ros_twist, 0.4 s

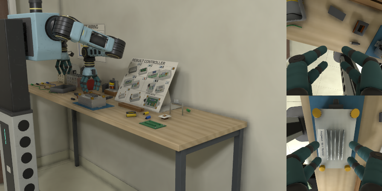R 363 1 99, 0 0 -100, 100 -7 0, 57, tips 19 -36 131, 19 37 131, -19 36 131, -19 -36 131. L 360 298 172, 0 0 -100, 19 -98 0, 27, tips 18 22 131, 19 -22 131, -19 -22 131, -19 22 131. Base. Camera -717 -1578 461, 68 70 -21, 72 -69 -1

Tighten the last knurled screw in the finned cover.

right_twist: {linear: {x: 0.001, y: 0.000, z: 0.012}, angular: {x: 0.00, y: 0.00, z: 0.00}}
right_gripper: {position: 0.057}
right_thumb: {thumb_x: 0.000, thumb_y: 0.000, thumb_z: 0.000}
right_index: {index_x: 0.000, index_y: 0.000, index_z: 0.000}
right_middle: {middle_x: 0.000, middle_y: 0.000, middle_z: 0.000}
right_ring: {ring_x: 0.000, ring_y: 0.000, ring_z: 0.000}
left_twist: {linear: {x: 0.000, y: 0.000, z: 0.000}, angular: {x: 0.00, y: 0.00, z: 0.00}}
left_gripper: {position: 0.027}
left_thumb: {thumb_x: 0.000, thumb_y: 0.000, thumb_z: 0.000}
left_index: {index_x: 0.000, index_y: 0.000, index_z: 0.000}
left_middle: {middle_x: 0.000, middle_y: 0.000, middle_z: 0.000}
left_ring: {ring_x: 0.000, ring_y: 0.000, ring_z: 0.000}
cmd_vel: {linear: {x: 0.000, y: 0.000}, angular: {z: 0.000}}
